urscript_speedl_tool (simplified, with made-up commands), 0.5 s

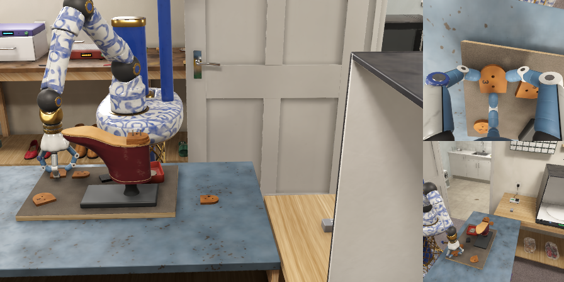R -508 697 1446, -1 100 -1, 94 0 -34, 47, tips 0 -33 134, 27 15 133, -27 15 132. Base. Camera 721, 0 37 93, 100 0 0

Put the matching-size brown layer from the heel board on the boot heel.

speedl(in_tool([-0.004, 0.058, -0.087, 0.00, 0.00, 0.24]), a=5)
rq_move(199)
set_thumb([0.000, 0.003, -0.001])
set_index([-0.003, -0.001, -0.002])
set_middle([0.005, 0.000, -0.002])
set_base([0.000, 0.000, 0.000])
